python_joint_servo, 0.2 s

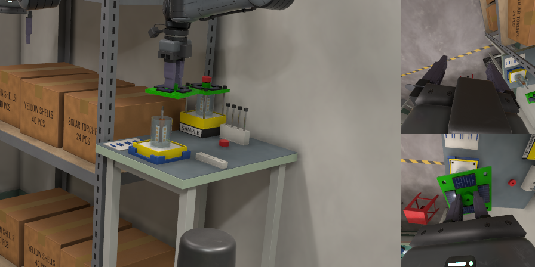R joints -33 15 -29 117 30 -81 137, 194 -169 994, 0 -1 -100, 71 -71 1, 27. L joints -3 -9 18 107 -34 -103 15, 393 278 1072, 0 0 -100, 0 -100 0, 94. Torso joints 736. Base. Camera -1610 219 1339, 93 -25 -25, -24 -97 8
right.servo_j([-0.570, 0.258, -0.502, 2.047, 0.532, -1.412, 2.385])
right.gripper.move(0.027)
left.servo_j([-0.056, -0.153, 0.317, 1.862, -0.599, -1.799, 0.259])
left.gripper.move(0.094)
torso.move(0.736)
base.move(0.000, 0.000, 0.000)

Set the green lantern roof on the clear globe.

right.servo_j([-0.535, 0.195, -0.527, 1.953, 0.568, -1.363, 2.555])
right.gripper.move(0.019)
left.servo_j([-0.057, -0.155, 0.316, 1.863, -0.599, -1.799, 0.259])
